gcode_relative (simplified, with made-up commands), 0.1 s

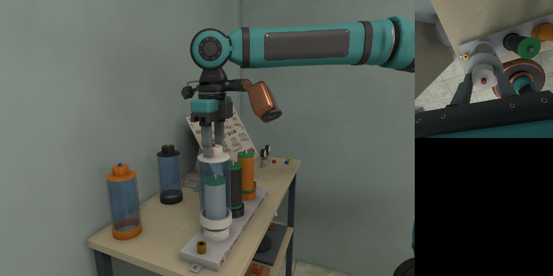R 505 359 251, 0 0 -100, 16 -99 0, 43. Camera 119 827 421, 64 -74 -23, -76 -65 -3

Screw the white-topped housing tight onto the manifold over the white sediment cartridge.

G91 G1 X-0.4 Y-0.8 Z-5.4 A0.0 B0.0 C0.0 S32.9
